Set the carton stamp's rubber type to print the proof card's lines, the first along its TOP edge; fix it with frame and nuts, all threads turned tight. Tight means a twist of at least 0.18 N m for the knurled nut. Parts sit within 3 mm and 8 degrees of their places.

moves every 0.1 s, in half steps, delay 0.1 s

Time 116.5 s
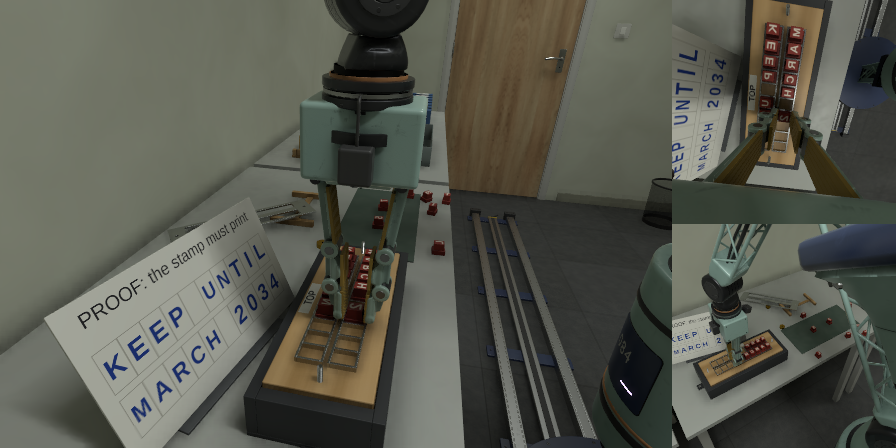C526 R508577356500600500598500478024e572395364

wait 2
R500486500
R503470503500502500500
R513456527500510500500
R524458554500518500500
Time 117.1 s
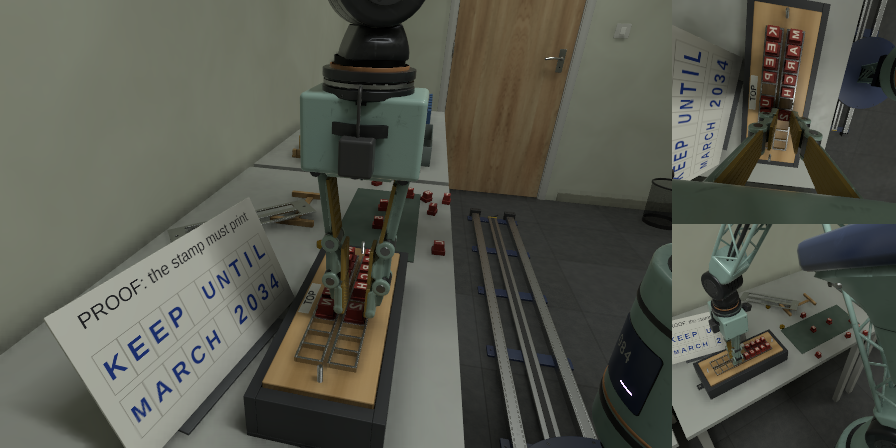C526 R508574357500600500597500478024e575393365

R539478588500528500500
R550502609501536498500
R554514620501542498500
R556512621503542499500
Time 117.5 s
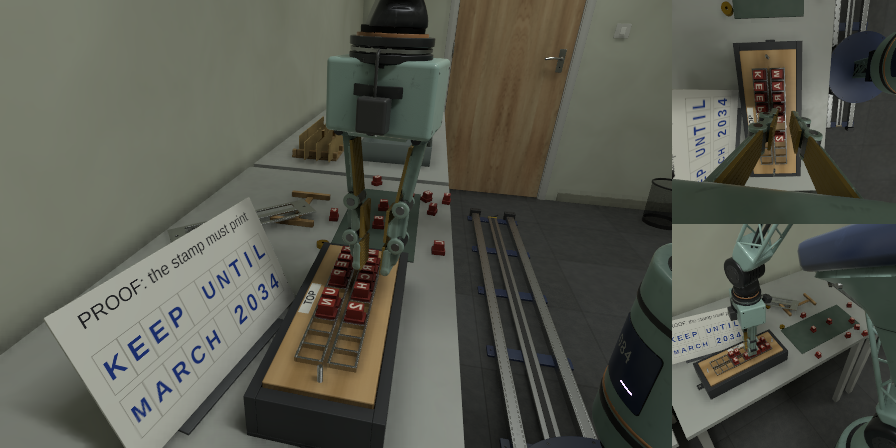C526 R516569374500600499591500459024e584388374

R556512621503540497500
R554514620505540498500
R555514618505540498500
R554512615505540498500
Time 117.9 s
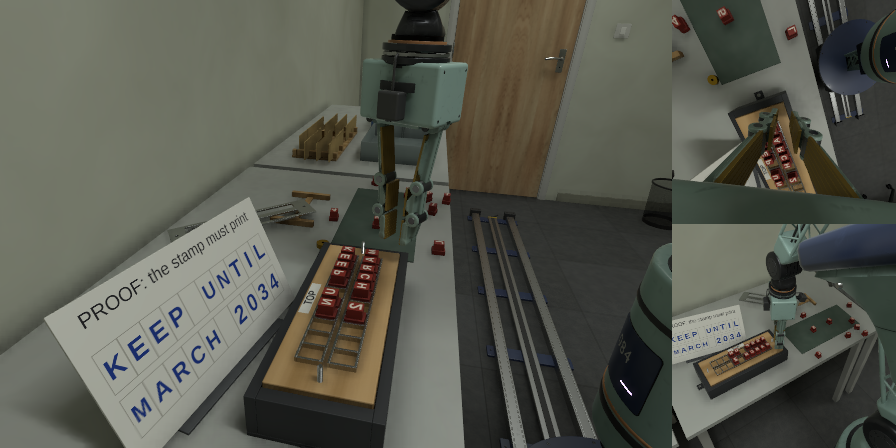C526 R527572400499600497574499433024e589387388

R554514615506540496500
R554514615508538497500
R554514615508538497500
R554512615506538496500
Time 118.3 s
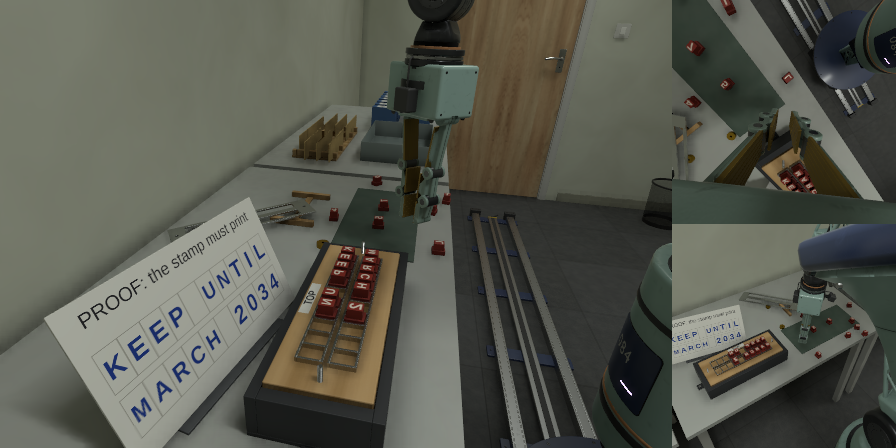C526 R539575425499600497551498414024e593387402

R553512617506540496500
R553512617506540496503
R553514617508540495500
R554516620507540494500
